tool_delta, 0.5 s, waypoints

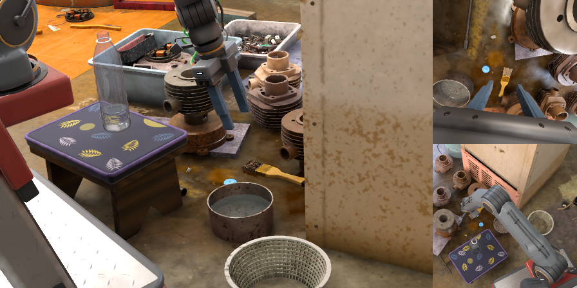R -11 741 1534, 26 97 1, 52 -14 84, 66. Camera 898, -4 47 88, 100 8 0

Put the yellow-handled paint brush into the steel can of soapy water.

R482514608519493508500
